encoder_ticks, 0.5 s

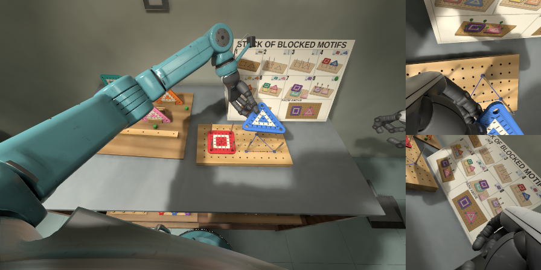R joints 79 71 -76 70 123 -56 -60, 556 -452 122, 8 9 -99, 71 69 12, 9, tips 18 30 107, 18 64 107, 7 43 74. L joints 77 5 -53 56 89 -96 98, 519 -54 172, -56 -78 -27, -21 -18 96, 0, tips 14 -40 124, 24 -54 126, 6 -55 125. Torso joints 258. Base. Head 14 55. Camera 158 18 522, 56 14 -82, 24 -97 0
2948,2852,1189,2840,3446,1416,1367,9,18,30,107,18,64,107,7,43,74,2929,2108,1440,2688,3063,957,3158,0,14,-40,124,24,-54,126,6,-55,125,258,0,0,2048,2207,2674

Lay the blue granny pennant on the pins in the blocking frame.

2948,2852,1189,2839,3448,1415,1366,9,18,29,107,18,64,107,7,44,73,2910,2026,1431,2534,3055,984,3099,0,16,-59,116,22,-44,122,5,-46,120,258,0,0,2048,2206,2674
